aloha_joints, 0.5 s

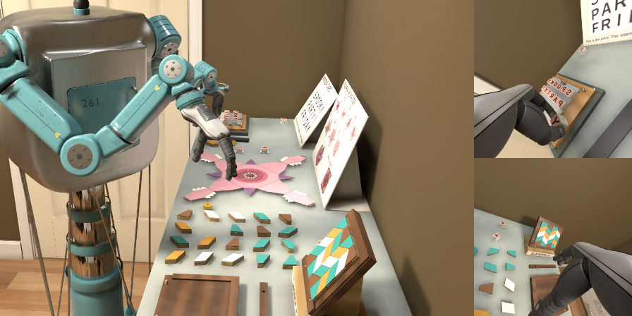R joints 47 -16 -41 98 -10 -112 39, 478 51 257, 0 0 -100, 100 0 0, 96, tips 15 -12 123, 21 106 124, 4 106 125. L joints -32 8 97 93 18 -71 31, -179 687 76, 0 1 -100, 49 -87 0, 9, tips 16 -29 124, 15 -63 125, 7 -44 63. Torso joints 363. Base. Camera 1291 -715 733, -64 66 -38, 71 70 3
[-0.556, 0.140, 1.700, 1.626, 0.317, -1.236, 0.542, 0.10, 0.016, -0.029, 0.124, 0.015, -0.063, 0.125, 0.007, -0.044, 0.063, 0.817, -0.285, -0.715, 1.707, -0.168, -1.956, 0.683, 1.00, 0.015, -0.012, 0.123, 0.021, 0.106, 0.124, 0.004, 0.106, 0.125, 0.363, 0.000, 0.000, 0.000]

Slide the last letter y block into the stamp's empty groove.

[-0.491, 0.196, 1.706, 1.527, 0.129, -1.277, 0.730, 0.00, 0.017, -0.045, 0.119, 0.017, -0.048, 0.120, 0.006, -0.045, 0.063, 0.817, -0.285, -0.714, 1.707, -0.168, -1.956, 0.683, 1.00, 0.015, -0.012, 0.123, 0.021, 0.106, 0.124, 0.004, 0.106, 0.125, 0.363, 0.000, 0.000, 0.000]
